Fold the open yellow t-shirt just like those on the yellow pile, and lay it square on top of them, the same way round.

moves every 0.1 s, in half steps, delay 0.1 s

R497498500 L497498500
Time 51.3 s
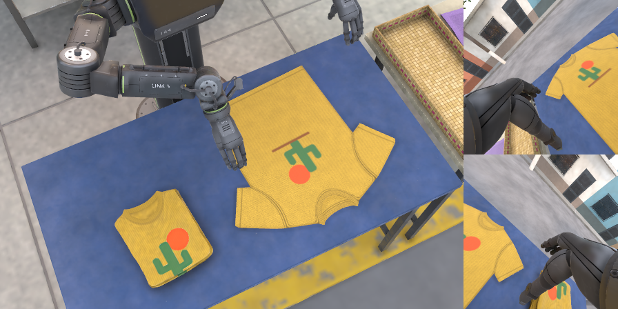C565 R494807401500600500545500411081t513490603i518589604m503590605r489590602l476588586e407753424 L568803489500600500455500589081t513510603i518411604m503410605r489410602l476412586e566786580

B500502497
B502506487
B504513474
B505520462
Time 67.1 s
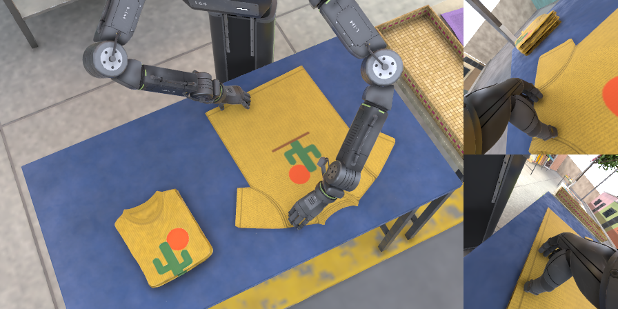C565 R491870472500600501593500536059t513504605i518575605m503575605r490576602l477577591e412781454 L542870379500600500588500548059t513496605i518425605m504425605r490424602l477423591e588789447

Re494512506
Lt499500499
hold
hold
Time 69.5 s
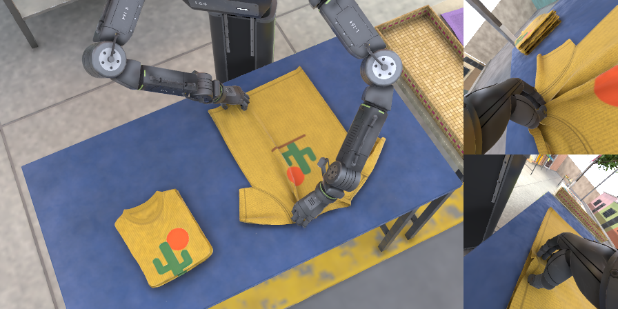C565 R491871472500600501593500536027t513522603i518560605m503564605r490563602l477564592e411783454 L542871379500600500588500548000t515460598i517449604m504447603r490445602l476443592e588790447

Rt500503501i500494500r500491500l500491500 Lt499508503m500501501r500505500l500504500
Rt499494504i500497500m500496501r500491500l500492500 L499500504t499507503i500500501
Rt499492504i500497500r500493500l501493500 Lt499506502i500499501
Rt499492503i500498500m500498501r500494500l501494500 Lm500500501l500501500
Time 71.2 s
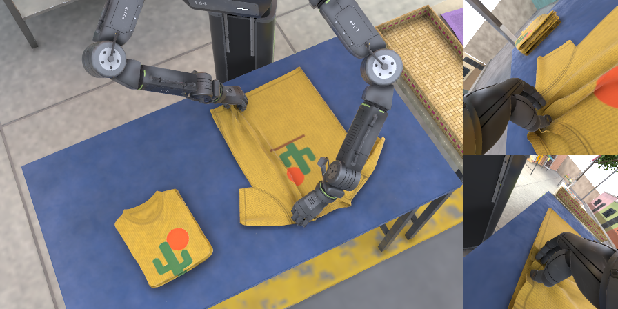C565 R491871472500600501593500536020t512523604i517556605m503556605r489557602l477559592e411783454 L542871379500600500588500548020t513477604i517444605m504444605r490443602l477441592e588789447

Rt500495501
Ri501504501
Lt500499500i500499500m500499500r500503500l500503500
Lt501490499i500505500m501502500l500504500
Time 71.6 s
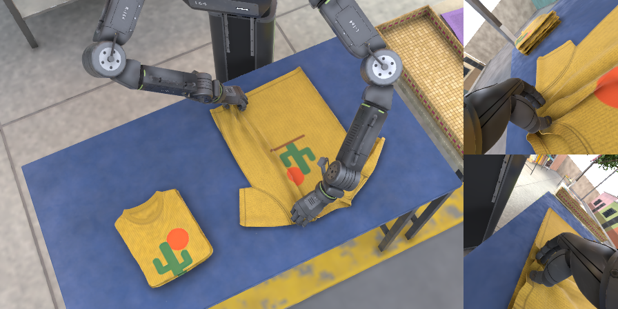C565 R491871472500600501593500536023t513522604i518557605m503557605r489557602l477559592e411783454 L542871379500600500588500548024t513478604i517442605m503442605r490443602l477441592e588789447

Rm500502501 Lt502481495i500510498m501504499r500503500
Rt500496501 Lt503475490i500514496m501506498
Ri500503501 Lt502484494i500510497m500505499r500502500l500502500
Lt500498500i500503500r500503500l500503500
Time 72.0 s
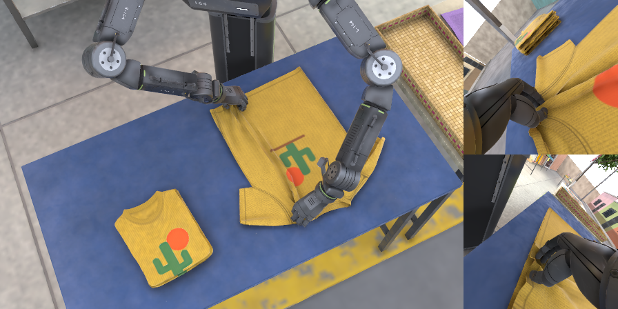C565 R491871472500600501593500536023t513522605i518557605m504557605r489557602l477559592e411783454 L541871379500600500588500548002t514462600i518449603m504446603r490447602l477445592e588790447

Lt500502501i500502500m500501500
Ri500502501 Lt499504502i500501500m500501500r500503500l500502500
Rm499501501 Lt499505502m500501501l500502500
hold
Lt500504502i500499501m500500501r500501500
Rt500497500m500501501 Lt500504502
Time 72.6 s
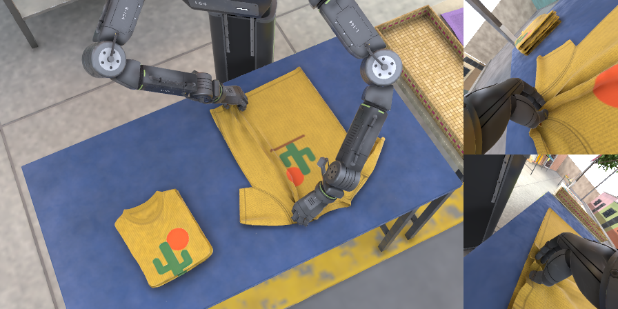C565 R491870472500600501593500536023t513521605i518557606m503557606r489557602l477559592e411783454 L541871379500600500588500548006t513466602i518450604m504447604r490450602l477449592e588790447

Ri500503500 Lr500501500
Rm500501501 Lr500502500l500501500
Rt500496500i500505499m500503500r500502500l500502500 Lt500503501r500501500
R499504501t500489500i500511499m500510500r500508500l500508500 Lt499509501i500493501m500495501r500494501l499495501
Rt500482500i500518499m500517500r500512500l500513500e494510506 L500500503t499520501i500483501m500486501r500486501l497483501
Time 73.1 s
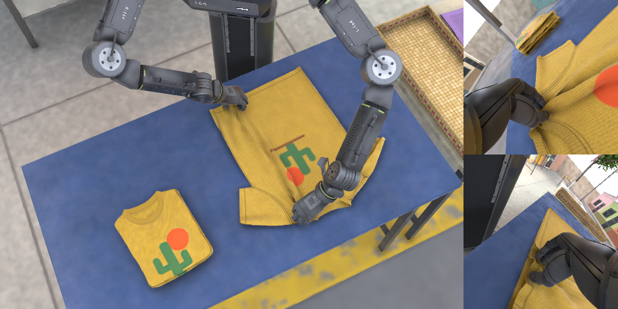C565 R491870472500600501593500536025t512520605i517558605m503557606r489558602l477559592e411783454 L542871379500600500588500548008t513468603i517450605m504446605r489452602l477450592e588790447

R499502501t500475498i500523498m500524499r500516500l501514499 Lt499526501i500477501m500483501r500477500l500477500
Rt500478498i500520498m500522499 Lt500524500i500478500m500481500l500482499
Rt501483497i500507499m500518498 Lt501519499i500483499m500484499l501489498
Ri500500501 Lt501514499i500488499m500487499r500493499l501495498
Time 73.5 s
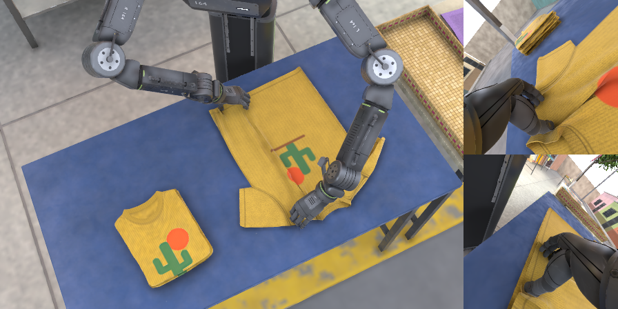C565 R491871472500600501593500536067t512499604i517580604m503577604r489574602l477574592e410784455 L542870379500600500588500548046t512490605i517431606m504432605r489431603l475428593e589789447

Rt500509502i500490502m500497501r500496500l499498500 Lt500511499i500492499m500490500
Rt501529501i500482501m500487501 Lt500507499i500495499
Rt502546495i500474499m500483500 Lt500499500i500499500m500498500r500501500l500499500
Rt504547489i500476497m500484499 Lt500484501i500508501m500505500r500504500l500501500
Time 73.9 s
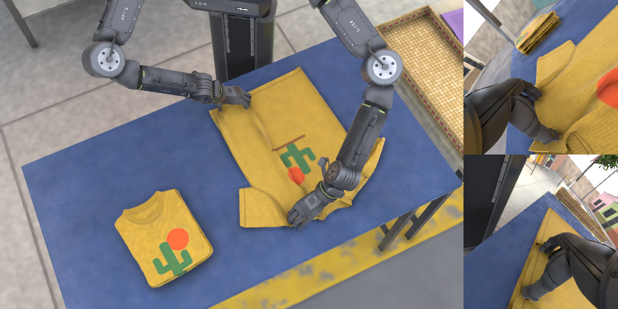C565 R491871472500600501593500536063t512501604i517574605m503580604r489572602l477573591e410784455 L542871379500600500588500548069t513502604i517421605m504420605r489425602l477426592e589789447

Rt503531489i500482496m500485498r500494500l500494500 Lt501471499i500515501m500509500
Rt501509496i500488497m500486499r500489500l500489500 Lt502466496i500518500m500511500
Rt499495503i500494500m500490500r500484500l500484500 Lt502474495i500515499m500509500r500504500l500503500
Rt498492505i500496501m500495501r500486500l500487500 L499502501i500513498m500511499r500509500l500508500
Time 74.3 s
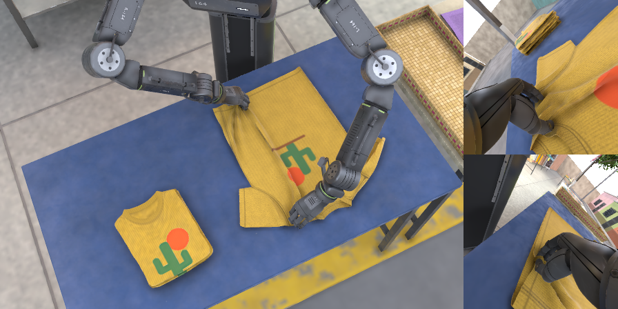C565 R491871472500600501593500536003t515541597i518553603m503560603r489566602l477567592e410784455 L542870379500600500588500548037t513479604i517432606m504428605r489428602l477427592e589789447

Rt498491504m500498501r500490500l501491500 Lt500499500m500510500r500513500l500513500
Rt499493503i500499500m500498501r500494500l501494500 Lt499504502i500506499r500512500l500511500
Rt499494502r500496500 Lt499506502i500502500m500505500r500509500l500508500
R499496504t500495502i500501501 L500496503t499506502r500505500l500505500
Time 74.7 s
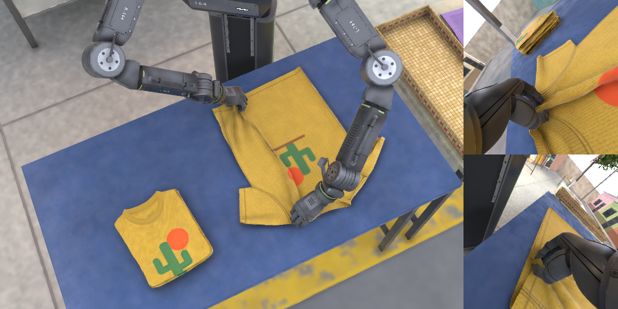C565 R491871472500600501593500536008t513532601i518551604m503555604r489552602l477554592e410784455 L541871379499600500588501548015t514468601i517444604m504438605r489440602l477439592e588790447

R500492503t500495502l500498500 L500492503t499505502i500499501r500503500
R500484503r500498500 L500484503t499504501m500502500
R499476501l500498500 L500476503m500501501r500502500l500502500
R497470503r500498500 L500470503m500501500r500502500
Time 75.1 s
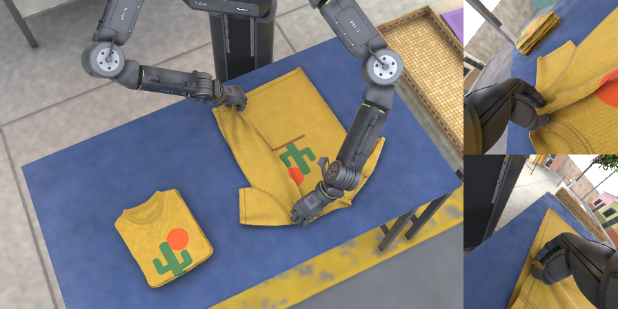C565 R491870472500600501593500536013t513527604i518552605m503554604r489550603l477551592e410783455 L542870379500600500588500548020t513475604i517443605m504441605r489446602l477444592e589789447

R497470503 L497468503500498500500t500504501i500499500m500501500r500499500l500499500
R499474504500510500500t500495501i500505501m500503501r500508499l500508500 L497472503500488500500t500510501i500493500m500495500r500490500l500490500
R500480503500524500500t500490501i500511501m500509501r500511499l500514500 L499480501500476500500t500515500i500488500m500489500r500487500l500485500
R501486501500536500500t500485500i500516500m500514500r500515500l499515501 L499486504500464500500t500517500i500484500m500484500r500483500l499481499e513470499
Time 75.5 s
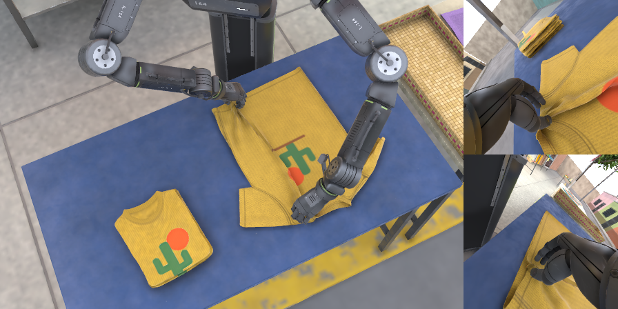C565 R491865472500600501594500535016t513525604i518553605m503554605r489549602l477551592e408781455 L542865379500600500587500550026t513479604i517441605m504441605r489444602l477442592e591786448

R501488499499542499500t500482500i500518500m500517500r500516501l500519500 L497486503500458500500i500488500r500487500l500487499
R500490497499544499500t500486500i500514500m500513500r500514501l500515499 L496488504500456500500t500507500r500490500
R501492496499544499500i500508500r500512500 L496490504500458500500
R501494496500544500500 L496492504500458500500
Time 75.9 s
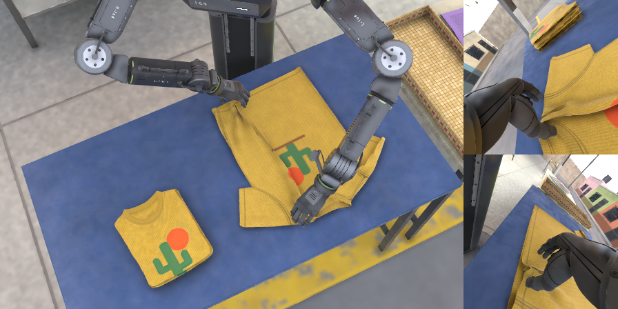C565 R491863471500600501599500513053t513507605i518572606m503572605r489569603l476574592e401789462 L542863379500600500573500568057t513495604i517426605m504426605r489427602l476424591e594781448

R503494494500544500500 L496492504500456500500
R501496496499544501500 L496494504500456500500
R501498496497544500500 L497496503500456500500
R501500496499544499500 L499496501499454501500
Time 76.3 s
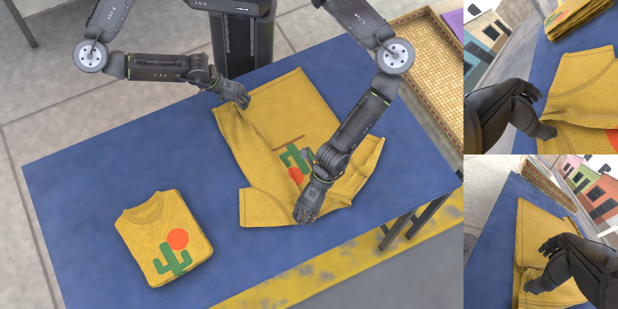C565 R492862470500600501599500487059t513504605i518575606m503575605r489575602l477577591e397798471 L541862380500600501554499584059t513496604i517425605m504425605r489424602l476423591e595780449

R501500496499546499500 L499498501499454501500
R501500496499548499500 L497498500497454500500
R501500496500548500500 L497498500499454499500
R503502497500546500500e512542535 L499500501499454499500
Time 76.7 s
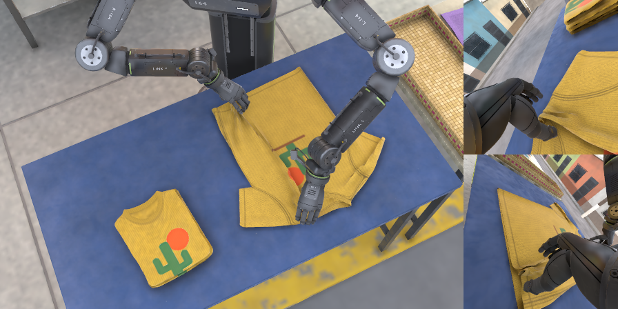C565 R492862469500600501592500461059t513504605i518575606m503575605r489575602l477577591e396806479 L541862380500600500530500595059t513496604i517425605m504425605r489424602l476423591e595783450

R503502497499546501500 L497500503500454500500e486518494
R503502497497542500500 L497502503500458500500
R501502499497538500500 L497502503500462500500
R500504497500530500500 L499502501500470500500
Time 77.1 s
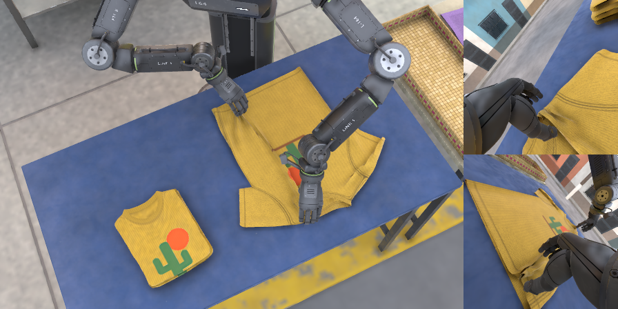C565 R493862468500600501578500438059t513504605i518575606m503575605r489575602l477577591e399813485 L541862380500600500504500600059t513496604i517425605m504425605r489424602l476423591e593787450

R500502500500524500500 L499500501500478500500
R500502500 L499500501500486500500
hold
hold
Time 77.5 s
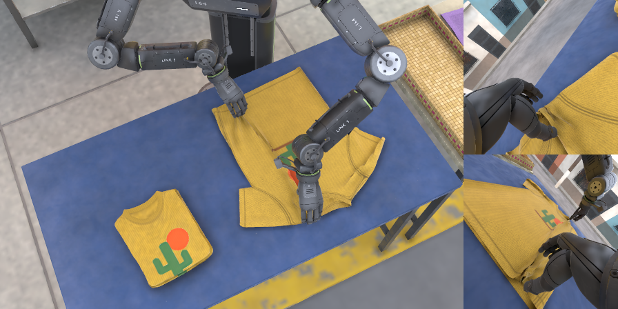C565 R493863468500600501568500426059t513504605i518575606m503575605r489575602l477577591e401817489 L541863380500600500489500599059t513496604i517425605m504425605r489424602l476423591e591789449

hold
Rt499495500i500498500m500498500r500498500l500498500
Rt497484497i500485499m500486500r500485500l497497501
Ri501488501m499490502r499487501l498484503
Rt498490498i501490501m500490502r499488501l498483502
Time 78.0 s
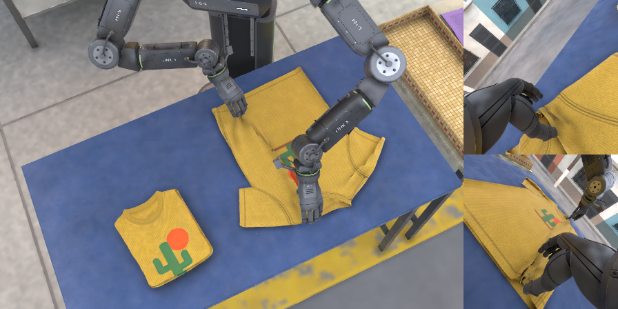C565 R493863468500600501567500426061t512498605i518571606m503571605r489571603l476575592e401817489 L541863380500600500488500599059t513496604i517425605m504425605r489424602l476423591e591789449

Rt499496499i500491501m500489501r500488500l500485501
Ri499489500m501487499r501488499l501491499
Ri499488499m501487498r501489499l502492499
Ri500491498m500492498l502493498
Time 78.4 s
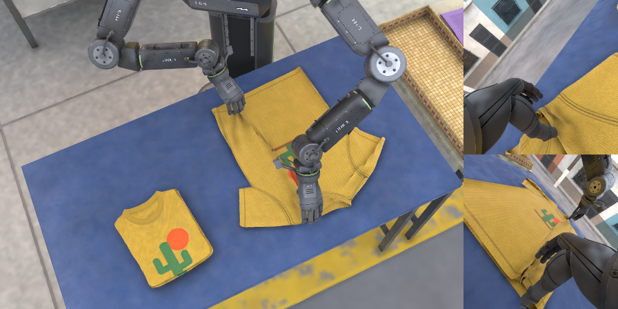C565 R493863468500600500567500426056t510488602i518557607m503556607r489554603l474557594e401817489 L541863380500600500488500599059t513496604i517425605m504425605r489424602l476423591e591789449

hold
hold
Lt502485500i500498501m500487500r500490500l500489495
Lt503473500i500495500m500485499r500489499
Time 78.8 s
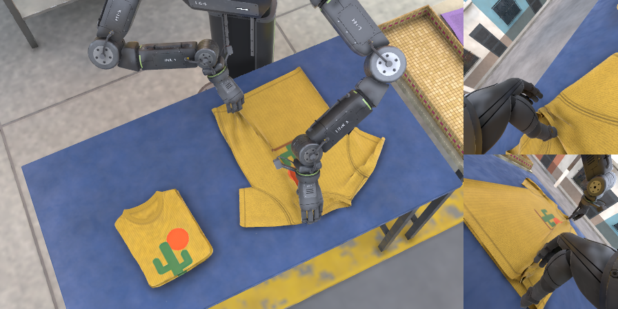C565 R493863468500600500567500426048t510487602i518548605m503548605r489548602l476550592e401817489 L541863380500600500488500599059t513496604i517425605m504425605r489424602l476423591e591789449

Li500494500m500487499r500489499l499489495
Li500493500m500492500r500492499
Li500495500r500494500
Li500494498l500498499
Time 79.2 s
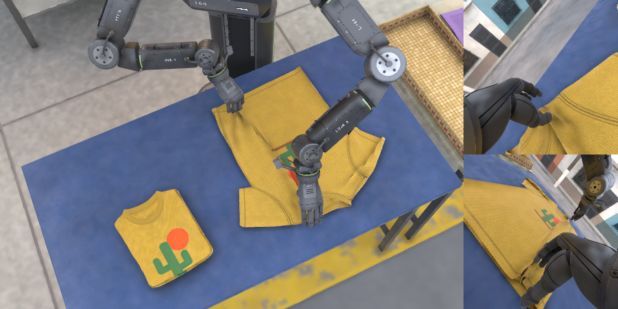C565 R493863468500600500567500426048t510487602i518548605m503548605r489548602l476550592e401817489 L541863380500600500488500599045t515471605i517418606m504409605r489411602l476413586e591789449

Li500492497
hold
Li500498500
Li500499500
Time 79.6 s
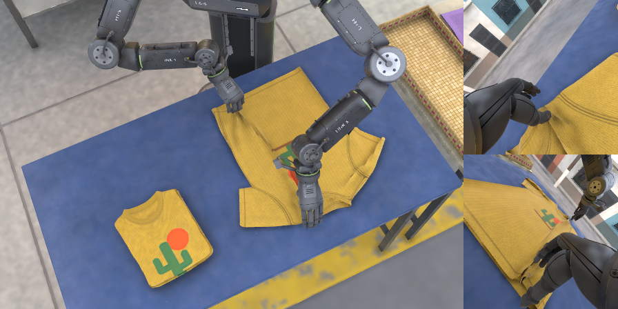C565 R493863468500600501567500426048t510488602i518548605m503548605r489548602l476550592e401817489 L541863380500600500488500599049t516469604i518409603m504407605r489408602l476411585e591789449

hold
hold
R500502503500502500500 L500502503499498499500
R500506503500504500500 L500506503499496499500
R501512501500506500500 L501510504500494500500
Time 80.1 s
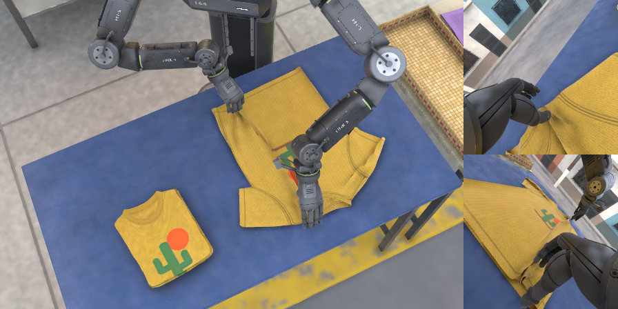C565 R493863468500600501567500426048t510488602i518548605m503548605r489548602l476550592e401817489 L541863380500600500487500599049t516469604i518408603m504407605r489408602l476411585e591789449

R501516501500508500500 L501514504500492500500
R503522503500510500500 L503520506500488500500
R501524504500512500500 L503524506500486500500
R501524504497512500500 L503524506500486500500
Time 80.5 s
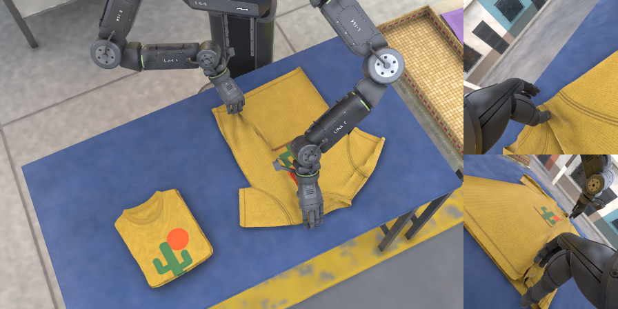C565 R494865468500600501564500423048t510488602i518548605m503548605r489548602l476550592e403819491 L541866380500600500483500599049t516469604i518408603m504407605r489408602l476411585e590791449

R501522504499512499500 L503520506500488500500
R501516501 L501514504500492500500
R501512501500506500500 L501510504500494500500
hold
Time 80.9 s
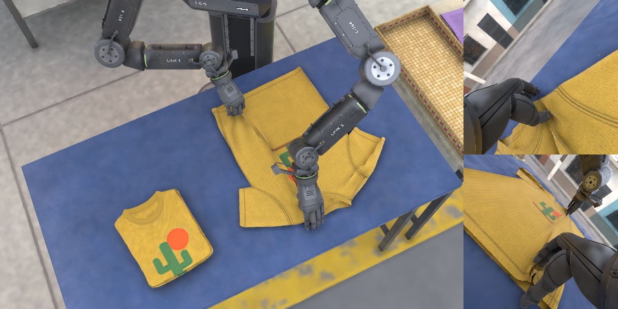C565 R494869468501600500559500419048t510488602i518548605m503548605r489548602l476550592e404821494 L542869381500600500476500597049t516469604i518408603m504407605r489408602l476411585e588793449

hold
hold
R497502503
hold
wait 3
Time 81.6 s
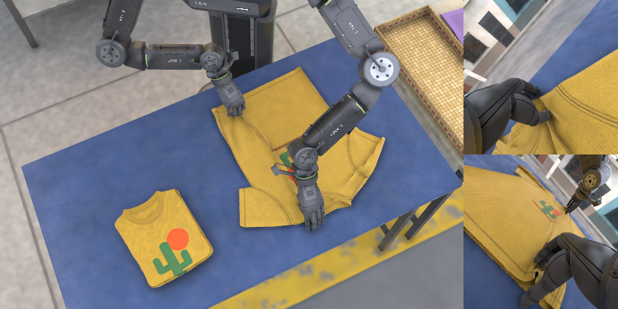C565 R494870468500600500558500418048t510488602i518548605m503548605r489548602l476550592e405822494 L542870381500600500474499597049t516469604i518408603m504407605r489408602l476411585e588793449

hold
R499500501494500497500e496498499 L499500501
R499502501492500494500 L499502501503500500500e496496493
R499502504489500491500
R499502504489500491500 L499502501504500501500
R499502504490500493500
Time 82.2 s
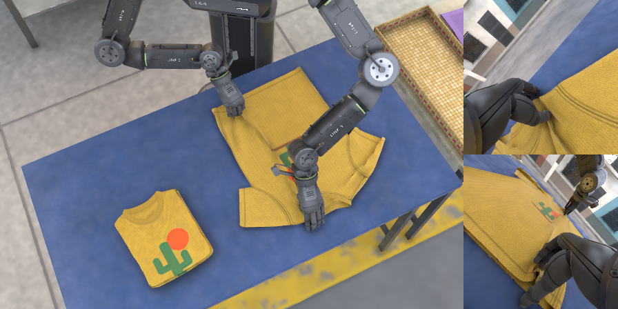C565 R494870468503600496558495418048t510488602i518547605m503548605r489548602l476550592e404822495 L542871381500600501474499597049t516469604i518408603m504407605r489408602l476411585e588793449

hold
hold
hold
hold
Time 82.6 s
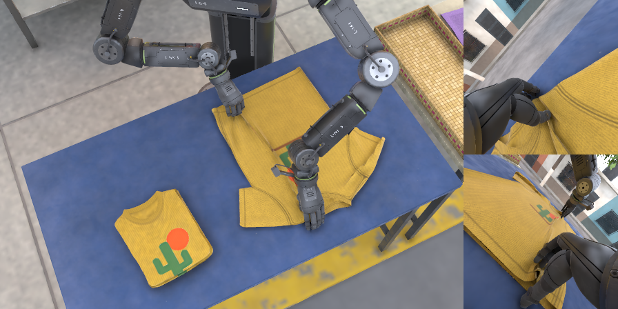C565 R494870468506600492557490419048t510487602i518548605m503548605r489548602l476550592e403822497 L542871381499600503474497597049t516469604i518408603m504407605r489408602l476411585e587793448

Rt503520503 Lm500501500
Rt505531503
Rt505540502
Rt504539499
Rt503538495
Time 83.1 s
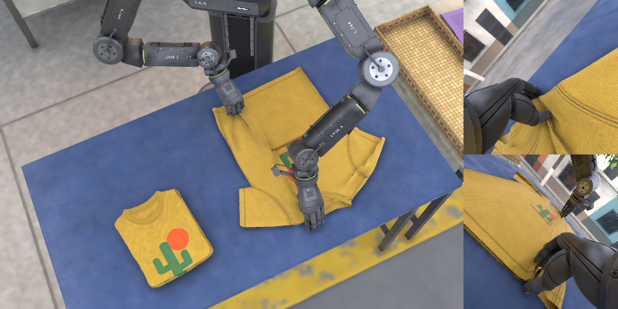C565 R494870469505600493558491419029t512507606i518548605m503548605r489548602l476550592e402822497 L542871381499600503474497597048t515468604i518408603m504408605r489408602l476411585e587793448

Rt502538491
Rt503533487 Lm500499500
Rt502512497 Lm500498500
Rt502502500 Lm499497500
